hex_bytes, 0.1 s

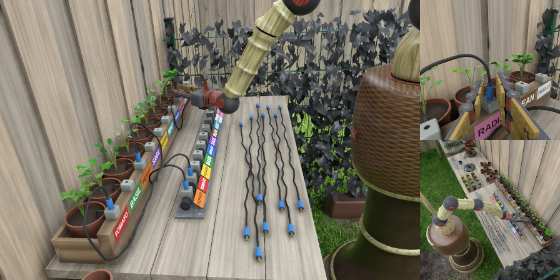R -163 438 1323, -71 3 71, 71 -2 71, 22. Base. Camera 579, -3 45 89, 100 7 0

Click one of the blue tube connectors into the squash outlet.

8067FF7E8800800800D5E800800800
